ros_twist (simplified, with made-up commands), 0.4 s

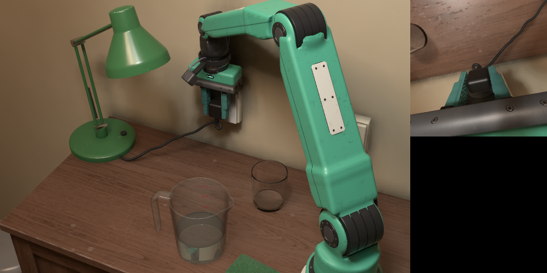R 297 400 150, 0 0 -100, 0 100 0, 35. Camera -798 -153 1020, 70 37 -61, 45 -89 -3

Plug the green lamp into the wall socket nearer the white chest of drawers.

twist: {linear: {x: 0.002, y: 0.000, z: 0.000}, angular: {x: 0.00, y: 0.00, z: 0.00}}
gripper: {position: 0.026}
